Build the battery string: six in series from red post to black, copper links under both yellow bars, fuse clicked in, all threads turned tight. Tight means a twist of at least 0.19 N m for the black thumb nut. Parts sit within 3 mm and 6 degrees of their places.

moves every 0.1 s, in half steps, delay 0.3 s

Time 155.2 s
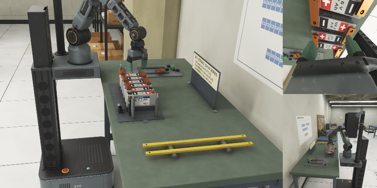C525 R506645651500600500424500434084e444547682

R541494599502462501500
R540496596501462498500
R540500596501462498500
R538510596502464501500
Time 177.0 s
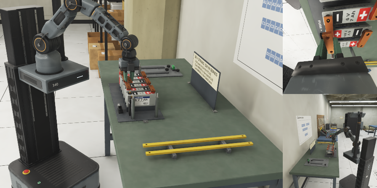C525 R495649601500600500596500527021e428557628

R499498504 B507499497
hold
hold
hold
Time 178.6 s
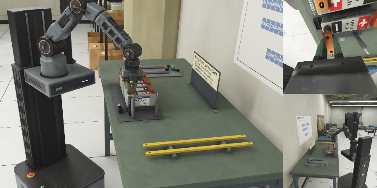C525 R498654588500600500598500521021e434558619

hold
R500500500
R498504501500498500500
R498510501
R498514501499498498500
R499516502
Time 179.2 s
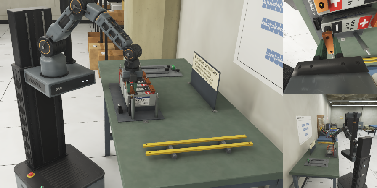C525 R498655588500600500598500521021e434558619

R499516502
R500514500
R500512500
hold
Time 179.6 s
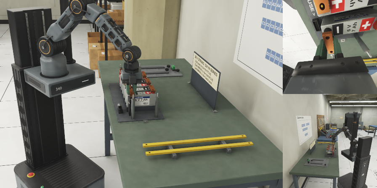C525 R497658588501600499598499522021e435559619

R500502500
hold
hold
hold
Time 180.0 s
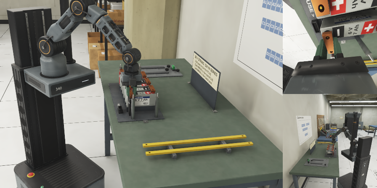C525 R497660588501600500598499522021e435560618

R500500500500500500510
R500500500500500500509
hold
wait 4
R498496499
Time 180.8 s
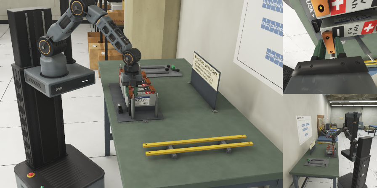C525 R497660588501600500598499522030e435560618

R498484499
R500468500
R500458500
R500456500
R500464500
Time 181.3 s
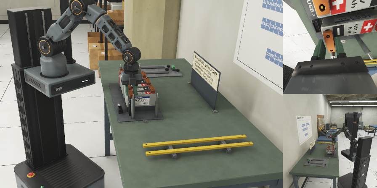C525 R497657588501600500598499522030e434559619

R500480500
R500490500
hold
hold
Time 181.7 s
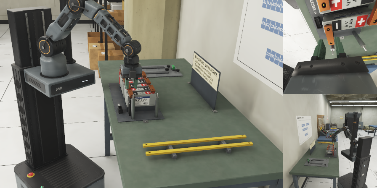C525 R497649588501600500598499522030e431556620

hold
B503500497
B511500490
B523500479
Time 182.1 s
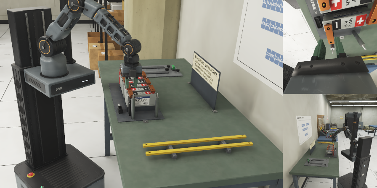C525 R497649588501600500598499522030e431556620

R504502495 B535499467
R502502494 B545498457
B553498450
B560497446
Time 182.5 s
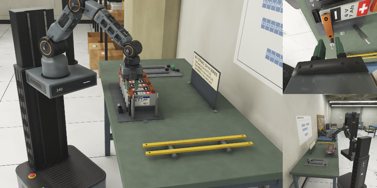C525 R499649575501600499599499516030e435556611

B566497441
B568496438
R499500498 B566496439
B563496441
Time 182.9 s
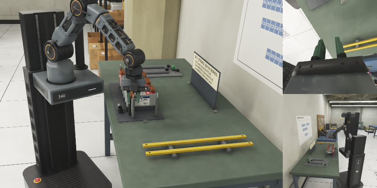C525 R501649537500600499600500500030e444556583

B559497447
B551498455
B543498462
B531499472
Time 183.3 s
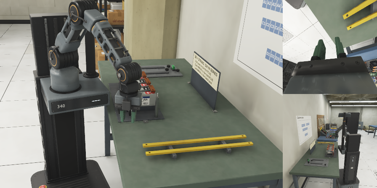C525 R495649492500600500598500481030e448556552

B519499483
R503498505 B508500496
B508500507
B518500522
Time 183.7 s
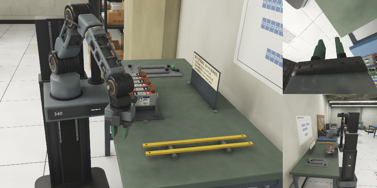C525 R491649475500600500597500474030e448556535

B532501538
R503504497 B543502554
B551503565
B557504572
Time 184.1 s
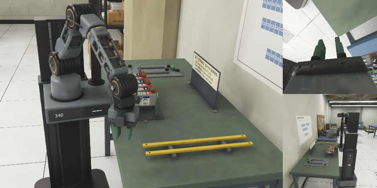C525 R500649473501600499598499479030e453556530

R502500499 B561504575
R502500501 B561504575
B559504571
B552504565
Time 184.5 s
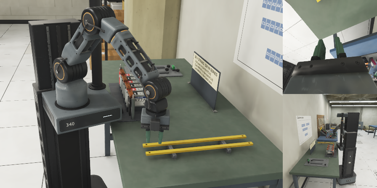C525 R535649471501600500600499502030e473556518

B544503554
B534502540
R498498499 B522501524
B510501510
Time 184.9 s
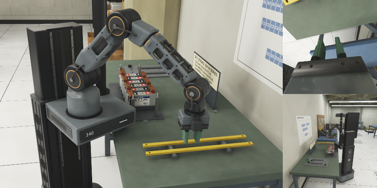C525 R560649476500600500598500519030e495556510

R496498499
hold
hold
hold
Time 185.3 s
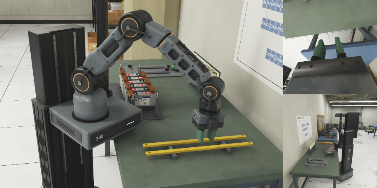C525 R567649477500600500597500523030e501556508

hold
R499500502500502500510
R501504504500506500500
R503510513500518500500
R506516522500532500500
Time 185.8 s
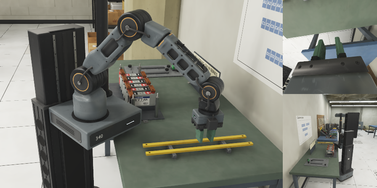C525 R567649476501600500597499522030e500556508

R510522532500548500500
R511528541500560500500
R512532547500566500500
R513534549500570500500
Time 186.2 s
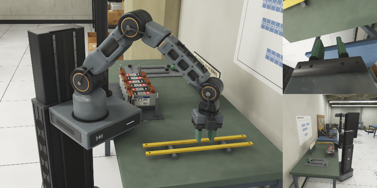C525 R568651480501600500600499506040e502556509

R513534549500572500500
R513534549500572500500
R513534549500572500500
R513534549500572500500
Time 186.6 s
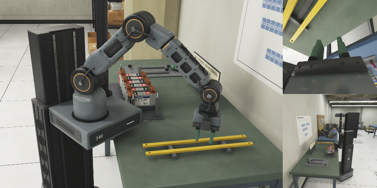C525 R571659491500600499588500452040e506559513

R514532547500570500500
R510530544500564500500
R509524536501552498500
R507518527501542498500
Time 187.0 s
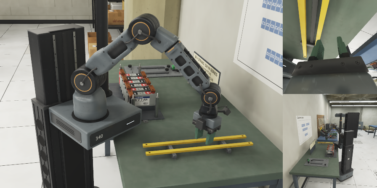C525 R573667502499600499552500415040e510562517

R506510516500526500500
R502504507500512500500
R499502502
hold
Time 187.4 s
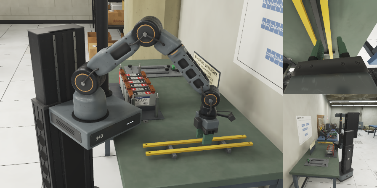C525 R575670508500600499525499403040e513564519

hold
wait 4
R501504498
R501510498
R499526498
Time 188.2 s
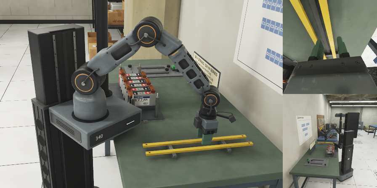C525 R575671508500600499522500402040e513564519

R499540498
R501542498
R501536498502500501486
R500522500
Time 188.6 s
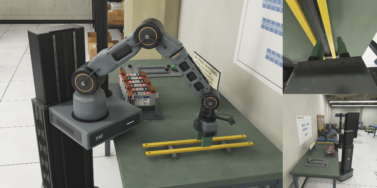C525 R575676508500600499522500402040e515567519

hold
R500502500
R500500500500500500465
hold
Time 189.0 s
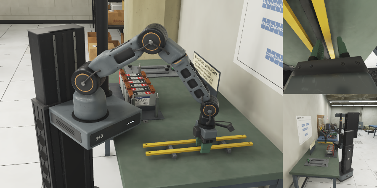C525 R575681508499600500522500402035e517570518

R500500500
hold
hold
hold
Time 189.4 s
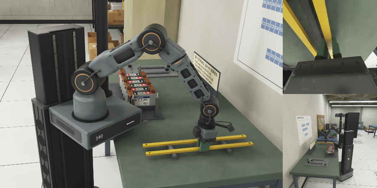C525 R575681508499600500522500402015e517570518

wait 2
R500496500
R499492502
R497480510498496499500
R495468519498492499500
R490460535500484500500
R488462551502476501500
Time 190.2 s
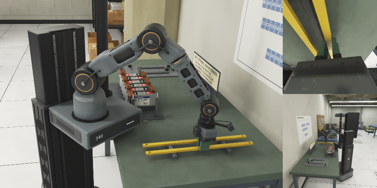C525 R574679509500600500524500403015e516568519

R484466564500470500500
R482472572500466500500
R481476576500464500500
R482478578502462501500
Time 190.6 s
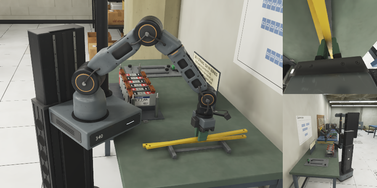C525 R572672518500600500538500408015e512562524

R482478578502462501500
R481478576500464500500
R481478576500464500500
R480480578500464500500
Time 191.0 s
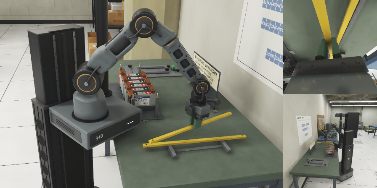C525 R568667535500600500562500422015e507557532

R482480578502464501500
R483478576502464501500
R481478576500464500500
R481478576500464500500
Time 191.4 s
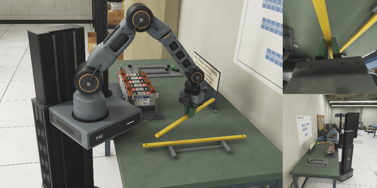C525 R563663551500600500581500441015e503554539

R481478576500464500500
R483478576502464501500
R482478578502464501500
R482478578500464500500
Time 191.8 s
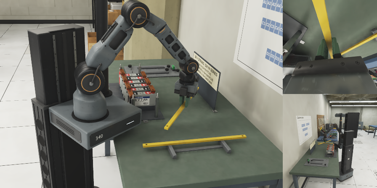C525 R559658567500600499594499465015e499552545

R480478578500464500500
R481478576500464500500
R483478574502464501500
R485480568502466501500
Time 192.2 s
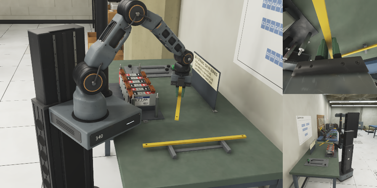C525 R555654584500600500600500491015e495552552

R486484556500472500500
R488488542500480500500
R493492525500490500500
R497496512500496500500
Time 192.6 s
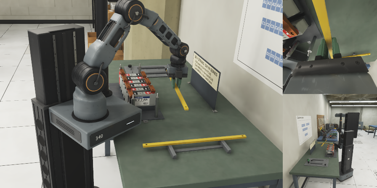C525 R551650598500600500599500516015e493552557

R499498502500498500500
hold
hold
R500500500
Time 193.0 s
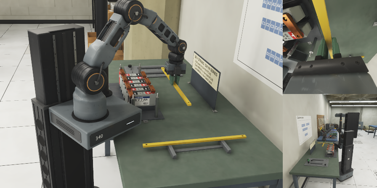C525 R550649602500600500598500521015e493553558

hold
R502500501
hold
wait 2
B497500500
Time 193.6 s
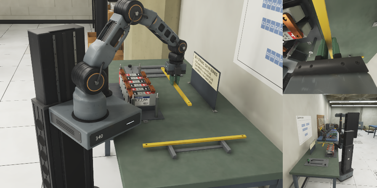C525 R550649602500600500598500521015e493553558

B486500500
B471500501
B457499507
B446498513
R497498503500500500500 B441498511
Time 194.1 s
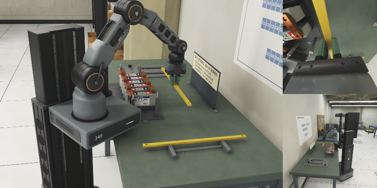C525 R549649602500600500598500519015e489553561

B442498508
B447498506
B456498506
B468498504
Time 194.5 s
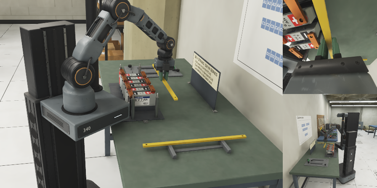C525 R532649619500600500598500520015e472553579

B483498503
hold
hold
hold
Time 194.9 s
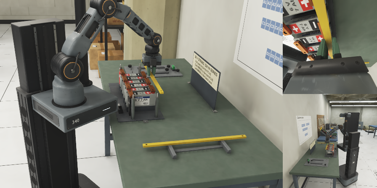C525 R519649633500600500598500521015e462553589

hold
R500500500
hold
hold
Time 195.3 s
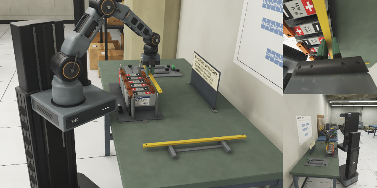C525 R519649633500600500598500521015e462553589

hold
R495500503 B500500500
R491502504498500499500
R488508505
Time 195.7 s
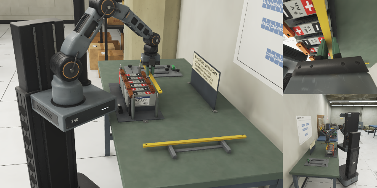C525 R520649632500600500598500521015e462553589

R488514505
R493516502
R498516499498500499500
R500510500
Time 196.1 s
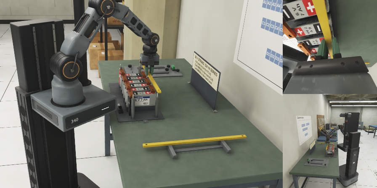C525 R517651633500600499598500521015e462553590

R498510499
hold
hold
hold
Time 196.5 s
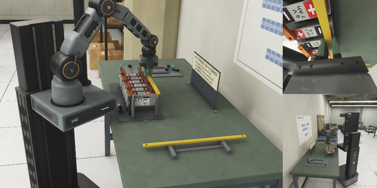C525 R517652634501600499598499521015e462553590

hold
R499510498
hold
R499510496
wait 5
R499510498
R498510499
R498510501
hold
R499510502
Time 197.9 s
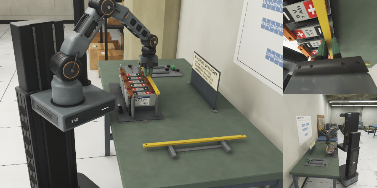C525 R517652634501600500598499521015e462553590

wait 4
R500510500
R499510498
R500508494
R500500494
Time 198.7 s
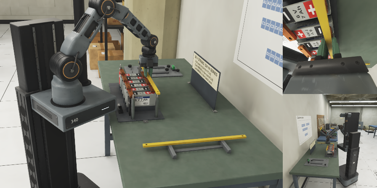C525 R517652634501600499598500521015e462554591

R502498492
hold
R501498490
hold
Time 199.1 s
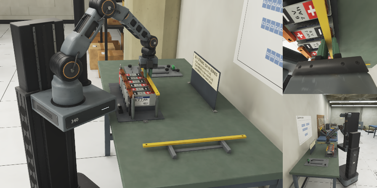C525 R517653634501600499598500521015e462554591

hold
R503498490
hold
hold
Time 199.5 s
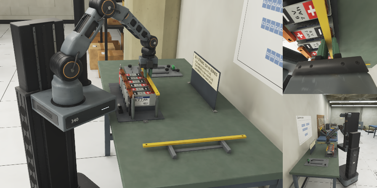C525 R517653634501600499598500521015e462554591

R501500490
R500500492
R500502492
R503506490
R503512490
R501518490
R501516490
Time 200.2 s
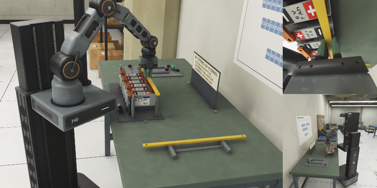C525 R517653634501600499598499521015e463554591

R501514490
hold
R501506490
hold
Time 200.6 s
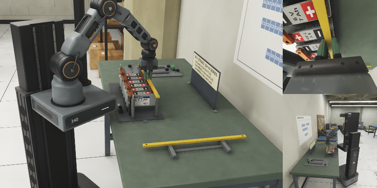C525 R517656634500600501598499521015e464555591

R501502490
hold
hold
R501502490498500499511
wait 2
R501502490498500501500
hold
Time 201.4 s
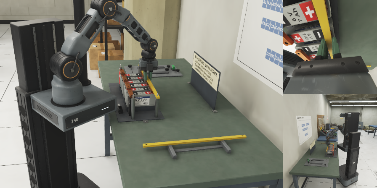C525 R517657634501600500598499521015e464555592

hold
R499498502
R499494502
R500484500500500500514
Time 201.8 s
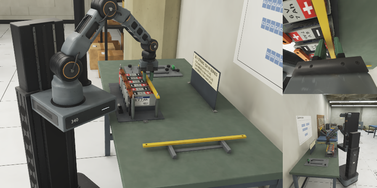C525 R517657633500600499598500521026e464555591

R502468494500502500500
R507454481500506500500
R516450465500514500500
R526458443500522500500
